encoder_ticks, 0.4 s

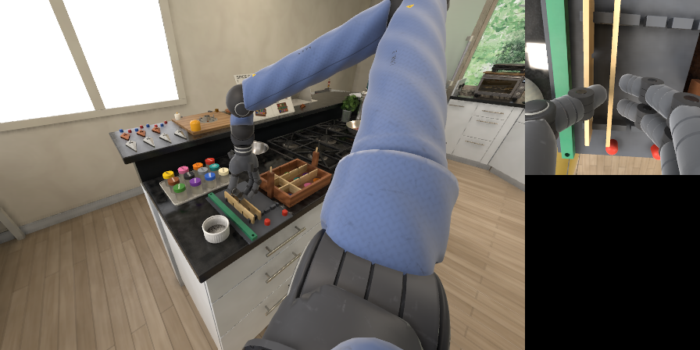R joints 0 124 -13 126 -58 19 -123, 488 -595 68, 1 1 -100, -32 -95 -1, 12, tips 0 -18 176, 15 17 178, -15 17 178. Torso joints 625. Base. Head -59 31. Camera 99 -85 544, 44 -73 -52, -86 -52 0
2046,3460,1900,3486,1387,2268,650,12,0,-18,176,15,17,178,-15,17,178,625,0,0,2048,1378,2402

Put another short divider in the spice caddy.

2030,3445,1894,3487,1395,2243,649,12,0,-18,176,15,16,178,-15,16,178,625,0,0,2048,1378,2402
